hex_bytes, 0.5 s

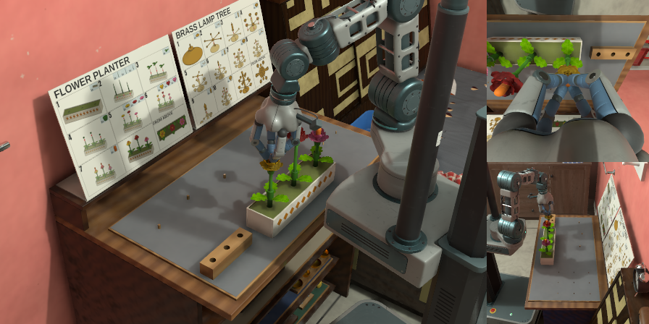R 78 854 1281, -10 99 7, -98 -9 -16, 6, tips 0 -12 156, 12 0 156, 0 14 157, -13 0 156. Camera 1089, 0 57 82, 100 -1 0

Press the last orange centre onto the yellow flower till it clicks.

8057FD82C800800800FFF80078584F8B07F388B8008B88997627FA886
